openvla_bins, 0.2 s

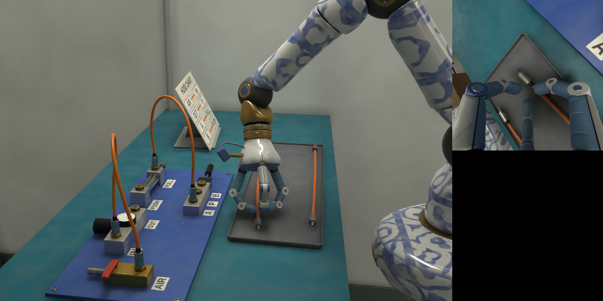R 73 126 1048, 4 98 -18, -7 18 98, 24, tips 0 -20 133, 18 10 133, -18 10 133. Base. Camera 497, 0 -94 -34

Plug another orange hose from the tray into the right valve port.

126 132 125 115 132 128 44 128 128 128 128 128 128 128 128 128 128 128 128
